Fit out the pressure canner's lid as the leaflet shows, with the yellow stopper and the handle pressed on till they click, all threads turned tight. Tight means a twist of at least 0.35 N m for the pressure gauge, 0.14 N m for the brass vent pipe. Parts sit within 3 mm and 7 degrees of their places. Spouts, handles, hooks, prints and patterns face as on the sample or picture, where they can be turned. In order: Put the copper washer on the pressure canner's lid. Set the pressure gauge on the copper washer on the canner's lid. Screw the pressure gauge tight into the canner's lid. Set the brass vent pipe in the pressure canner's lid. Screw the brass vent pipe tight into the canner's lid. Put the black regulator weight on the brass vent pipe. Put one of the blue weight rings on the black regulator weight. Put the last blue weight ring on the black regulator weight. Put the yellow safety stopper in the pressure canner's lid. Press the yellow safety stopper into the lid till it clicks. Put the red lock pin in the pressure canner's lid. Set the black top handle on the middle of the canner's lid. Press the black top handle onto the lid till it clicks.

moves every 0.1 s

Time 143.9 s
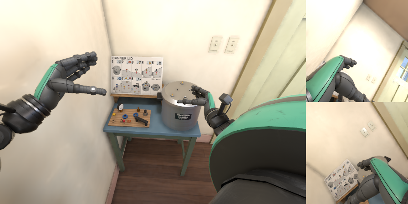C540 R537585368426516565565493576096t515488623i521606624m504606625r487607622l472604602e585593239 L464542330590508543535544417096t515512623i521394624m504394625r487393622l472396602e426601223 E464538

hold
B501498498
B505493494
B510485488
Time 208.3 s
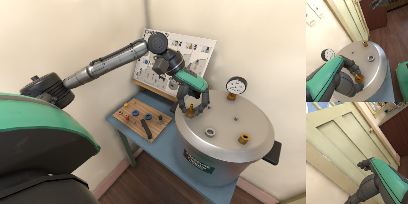C544 R637582221542516589591493458096t515488623i521606624m504606625r487607622l472604602e518594155 L524582324496599485402499521021t515472624i523435625m506437625r490457555l478458550e424557325 E538538

L502501499500543500500
L502501499500549500500
L501501498500553499500
L501500498500553499500e547494511
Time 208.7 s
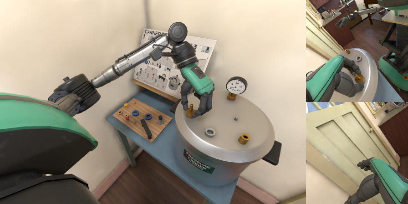C544 R637582221542516589591493458096t515488623i521606624m504606625r487607622l472604602e518594155 L524582323488599490437500578021t515472624i523435625m506437625r490457555l478458550e442562329 E538538

L501500497501553500500e541477512
L501501497501553500500t499487496m501506498e536465512
L501500498500553499500e533460509
L500500498500553499500e530457506
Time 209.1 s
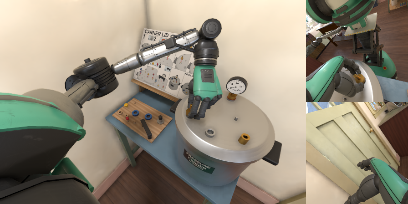C544 R637582221542516589591493458096t515488623i521606624m504606625r487607622l472604602e518594155 L524582323486599502508500600021t515473624i523436625m506437625r490457555l478458550e458550333 E538538

L500500498500553500500e528448503
L500501498500551500500e525445499
L500501498500546500500e521453495
L500500498500538500500e515466494
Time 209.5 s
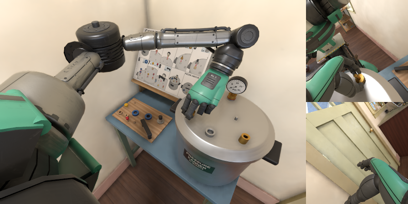C544 R637582221542516589591493458096t515488623i521606624m504606625r487607622l472604602e518594155 L524582323490599510572500569021t515473624i523435625m507437625r490457555l478458550e468529333 E538538

L500501499500523500500
hold
L501500499e501496499
L501500499500500499500
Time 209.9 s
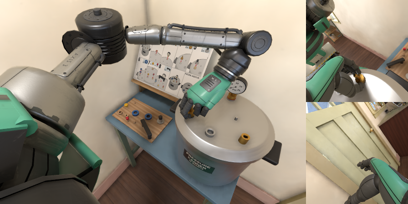C544 R637582221542516589591493458096t515488623i521606624m504606625r487607622l472604602e518594155 L524582323492599512585500553021t515472624i523435625m507437625r490457555l478458550e470525332 E538538

hold
L501501499
Lt500490498i500505499m499505499
L501501499t500497500i500502500m500502500
L501501499500499500500t500501500i500499500m500499500e501495499
